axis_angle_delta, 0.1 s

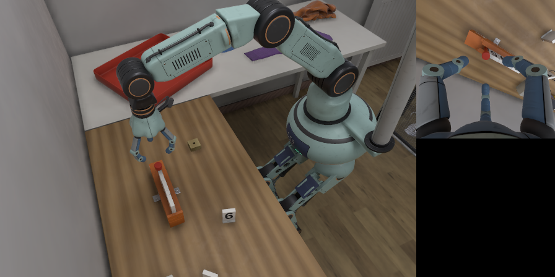R 587 19 207, 0 0 -100, 1 100 0, 70, tips 0 -43 147, 37 22 146, -37 22 146. Base. Camera 635 603 879, -23 -62 -75, -92 38 -3

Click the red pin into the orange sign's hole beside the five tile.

position: 0.0 0.0 0.2; thumb: 0.0 0.0 0.0; index: 0.0 0.0 0.0; middle: 0.0 0.0 0.0
base: 0.0 0.0 0.0
